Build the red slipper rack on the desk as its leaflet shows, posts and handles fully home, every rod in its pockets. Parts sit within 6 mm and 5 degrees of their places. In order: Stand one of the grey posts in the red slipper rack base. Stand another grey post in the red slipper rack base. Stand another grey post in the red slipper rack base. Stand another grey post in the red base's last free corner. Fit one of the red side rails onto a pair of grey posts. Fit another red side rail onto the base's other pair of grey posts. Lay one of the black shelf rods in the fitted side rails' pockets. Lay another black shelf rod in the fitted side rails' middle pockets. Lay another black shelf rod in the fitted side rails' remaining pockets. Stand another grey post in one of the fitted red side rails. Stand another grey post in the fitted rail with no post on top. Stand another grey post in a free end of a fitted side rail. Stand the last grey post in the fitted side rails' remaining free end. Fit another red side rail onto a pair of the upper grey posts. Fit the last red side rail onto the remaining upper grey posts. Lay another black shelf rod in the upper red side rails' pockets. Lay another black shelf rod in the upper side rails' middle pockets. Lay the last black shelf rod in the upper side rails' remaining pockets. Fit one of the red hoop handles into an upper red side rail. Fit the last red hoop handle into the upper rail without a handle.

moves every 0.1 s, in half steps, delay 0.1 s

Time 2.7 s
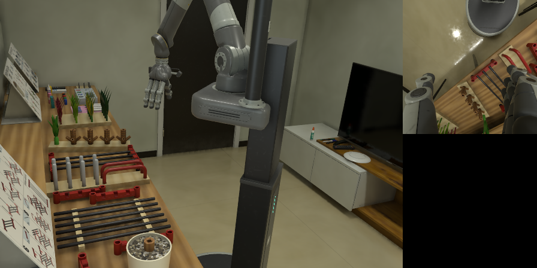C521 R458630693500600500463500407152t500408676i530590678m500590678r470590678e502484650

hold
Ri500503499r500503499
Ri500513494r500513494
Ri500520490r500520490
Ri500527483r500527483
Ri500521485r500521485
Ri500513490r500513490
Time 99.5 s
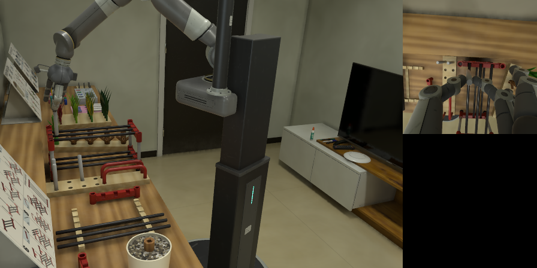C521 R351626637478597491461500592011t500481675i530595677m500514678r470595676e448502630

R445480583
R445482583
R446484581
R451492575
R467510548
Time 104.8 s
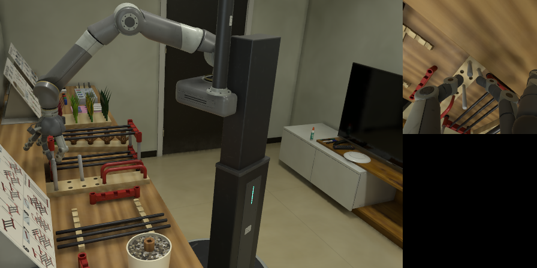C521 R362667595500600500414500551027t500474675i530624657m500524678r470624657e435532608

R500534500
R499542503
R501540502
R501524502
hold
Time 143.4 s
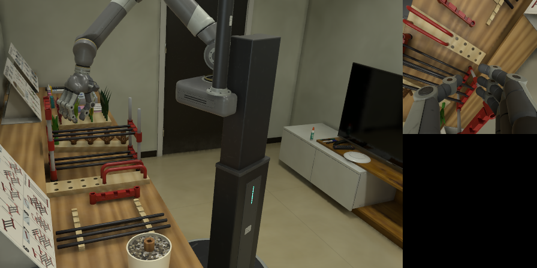C521 R382632618486598488442482420032t500472676i530526678m500527678r470526678e456494654

R579542451503458495500
R579542451503458495500
R577546452501458497500
R575552452501458497500
R570558456501458496500
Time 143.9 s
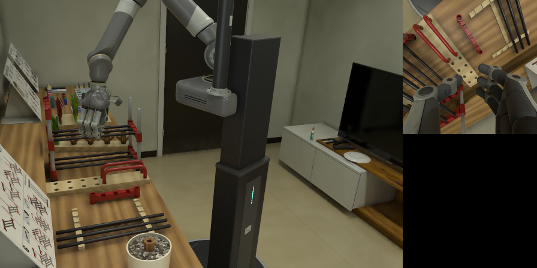C521 R404644605494599487478486403032t500472676i530526678m500527678r470526678e454495650

R565566460499458496500
R556576465497460497500
R549584469497462499500
R536590476497464499500
R529594480497466499500
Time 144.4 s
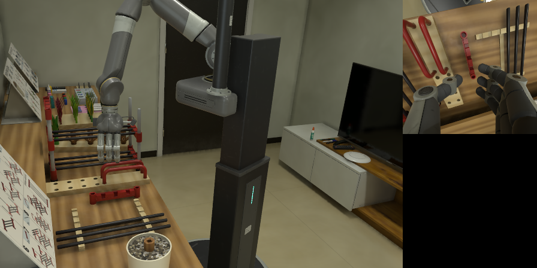C521 R420665595502599485516485403032t500472676i530526678m500527678r470526678e444506643

R520594489497470499500
R513590494498474501500
R507570496498484501500
R502546499500494500500
R499522503
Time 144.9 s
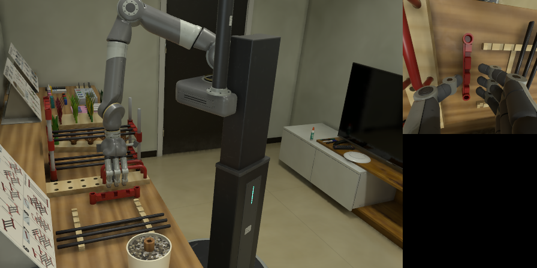C521 R424688592507598484538482409032t500472676i530526678m500527678r470526678e433527637

hold
hold
hold
R500500500
hold
R499508498
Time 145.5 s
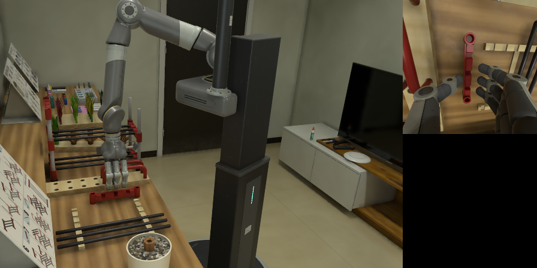C521 R424690592507599484538483409032t500472676i530526678m500527678r470526678e432529636

R499520496
R499534498
R500546500
R500548500
R502540499
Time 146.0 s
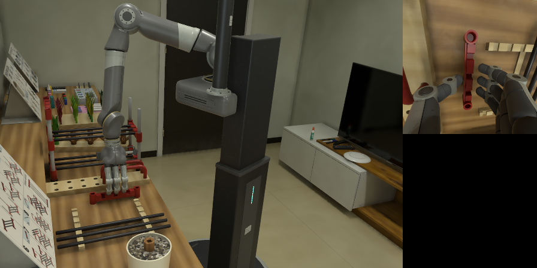C521 R423697592507599484538483409032t500471676i530526678m500527678r470526678e430535633

R500526500
R500512500
hold
hold
hold
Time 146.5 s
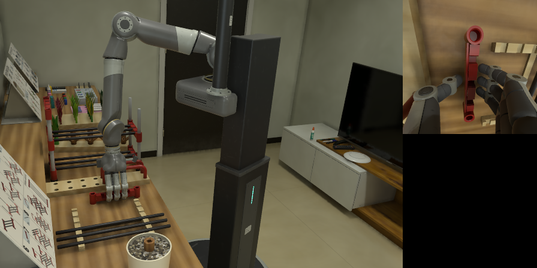C521 R423704592507599484538483409032t500472676i530526678m500527678r470526678e429541631

Rt500505500i500495500m500496500r500495500
hold
Ri500495500m500496500r500495500
Rt500504500i500495500m500496500r500495500
Rt500504500i500495500m500496500r500495500
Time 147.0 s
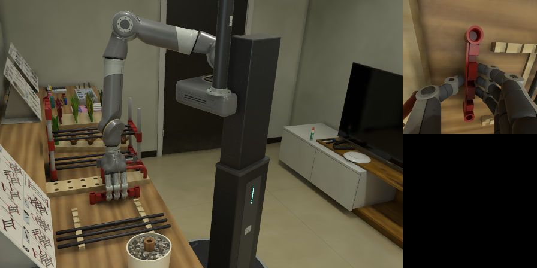C521 R423703592507599484538483409024t500476676i530521678m500523678r470521678e429541631

Rt500501500i500495500m500496500r500495500
Rt500499500i500500499m500496501r500500499
Ri500501499m500496500r500500499
Rt500503499i500498499m500500499r500498499
Rt500506498i500496499m500500499r500496499
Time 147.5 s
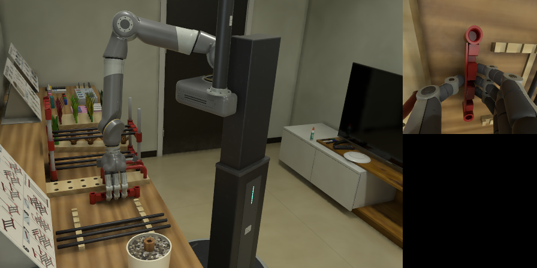C521 R423703592507599484538483409020t500475676i530520678m500518679r470519678e429541631

Rt500509497i500494499m500498499r500495499
Rm500497499r500495499
R500488500m500496499
R500470500
R499442504m500497499
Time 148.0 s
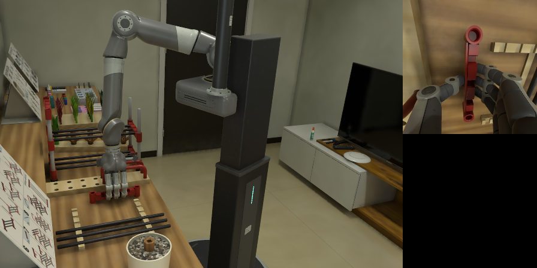C521 R423702592507599484538483409018t500477676i530518678m500518678r470518678e429540631

R501414510
R501398516
R501394523
R500396534
R500400544499504498500
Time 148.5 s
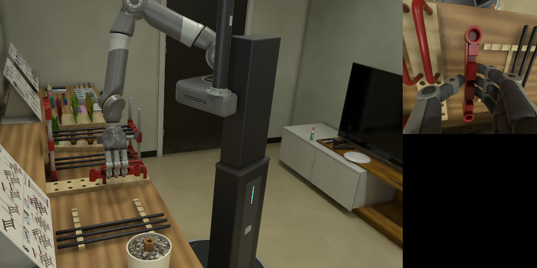C521 R423677596506599484538483409018t500477676i530518678m500518678r470518678e436520641

R501406556501516497500
R500410565504532499500
R500418571504544499500
R501426580504552499500
R499434589504556499500
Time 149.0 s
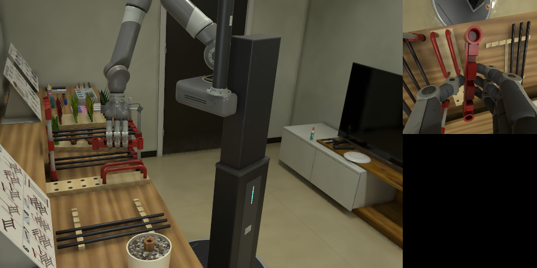C521 R423652613502599486512485402018t500477676i530518678m500518678r470518678e453499657

R501440592504558499500
R502446596502560499500
R501452599502562499500
R499456601501562502500
R499458601501562502500
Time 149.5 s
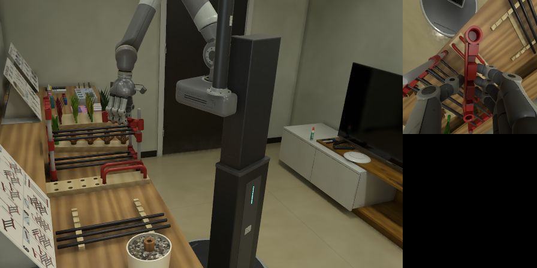C521 R423637639494599489457487411018t500477676i530518678m500518678r470518678e473485666

R501456601499560503500
R499456601499556503500
R499458601498552501500
R498458597496550501500
R499468580497540503500
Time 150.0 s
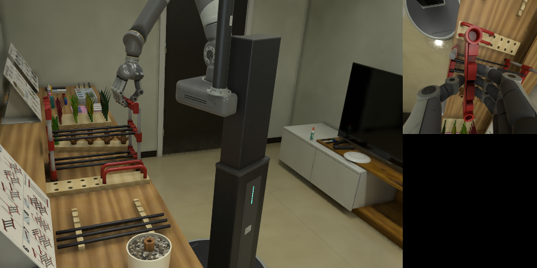C521 R422625667487599492417485447018t500477676i530518678m500518678r470518678e489478669

R501484554499526503500
R501496529500514500500
R499500511
hold
hold
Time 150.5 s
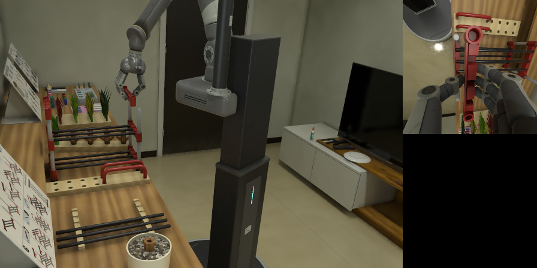C521 R422622678485599493409483463018t500477676i530518678m500518678r470518678e494477671

R512502505
R525508511502498499500
R529514512
R526520510
R515524506
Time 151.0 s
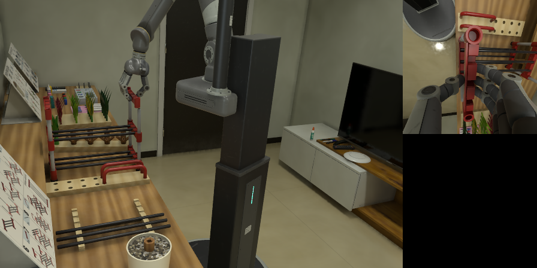C521 R427624680485599494409484461018t500477676i530518678m500518678r470518678e495476671

R505524503
R500524500
R499524498
R500516500
hold
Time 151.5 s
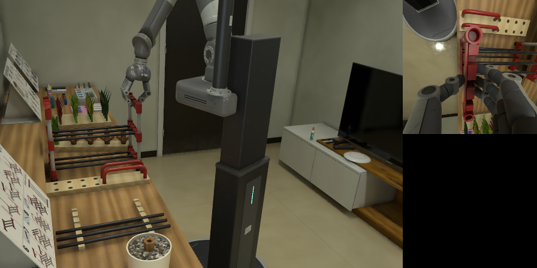C521 R428631680485599494409484461018t500477676i530518678m500518678r470518678e492479675

hold
hold
Rt500507498i500495498m500498499r500495498
Rt500503499i500497499m500499499r500497499
R502504499t500499500i500501500m500501500r500501500
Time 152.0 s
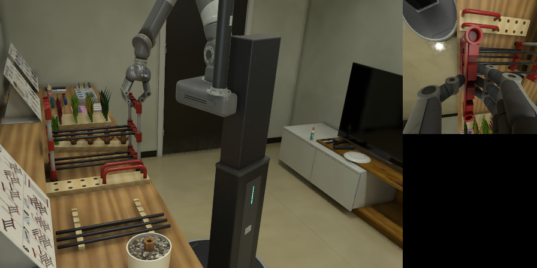C521 R428631680485599494409484461018t500477675i530518678m500519678r470518678e492479675

Rt500498500i500502500m500502500r500502500
R500500500t500497500i500503500m500503500r500503500
R500496500t500496500i500504500m500504500r500504500
R500490500t500495500i500506500m500505500r500506500
R502474499502498499500t500498500i500505500m500505500r500505500
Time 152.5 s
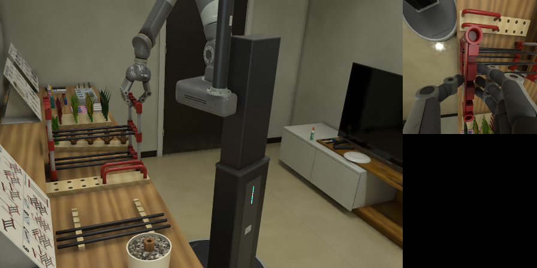C521 R428630680485599494409484461026t500473676i530522678m500522678r470522678e492479675

R501458496502496499500
R502436480503490501500
R503426459504486501500
R504448429506482498500
R504482404504480499500
